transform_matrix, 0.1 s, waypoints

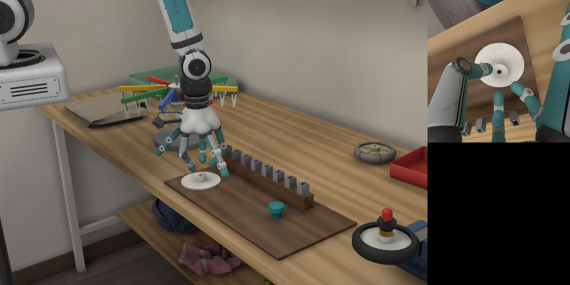R 460 -76 840, 0 0 -100, 89 46 0, 41, tips 0 -29 146, 113 -36 129, 17 23 146, -17 23 147, -113 -37 129. Base. Camera 73 -1281 1387, 31 88 -36, 94 -35 -5
matrix: -0.461 0.887 0.000 0.460 0.887 0.461 -0.002 -0.076 -0.002 -0.001 -1.000 0.840; gripper: 0.041; thumb: 0.000 -0.029 0.146; index: 0.113 -0.036 0.129; middle: 0.017 0.023 0.146; ring: -0.017 0.023 0.147; little: -0.113 -0.037 0.129
base: 0.000 0.000 0.000

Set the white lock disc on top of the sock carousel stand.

matrix: -0.453 0.891 0.003 0.459 0.891 0.453 0.002 -0.076 0.001 0.004 -1.000 0.838; gripper: 0.042; thumb: 0.000 -0.030 0.147; middle: 0.017 0.023 0.147
